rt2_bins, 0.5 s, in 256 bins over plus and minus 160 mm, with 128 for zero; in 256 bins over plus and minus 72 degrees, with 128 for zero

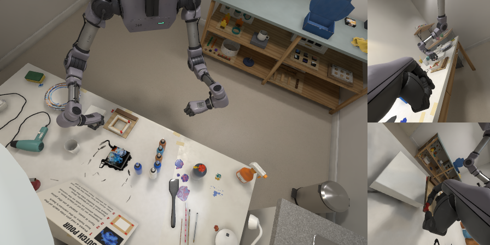R 396 -393 777, 24 24 -94, -53 84 8, 6, tips 15 31 108, 22 59 109, 5 45 63, -12 43 56, -28 40 51. L 492 117 888, -6 -42 -91, 13 90 -42, 0, tips 21 -44 80, 20 -47 124, 5 -44 74, -11 -40 66, -27 -38 60. Base. Camera 1013 -234 1914, -39 27 -88, 32 94 14

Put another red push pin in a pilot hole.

0 125 95 154 128 128 85 255 129 129 127 128 127 127 128 128 127 128 129 128 128 128 129 128 128 128 128 128 128 255 128 128 128 128 128 128 128 128 128 128 128 128 128 128 128 128 128 128
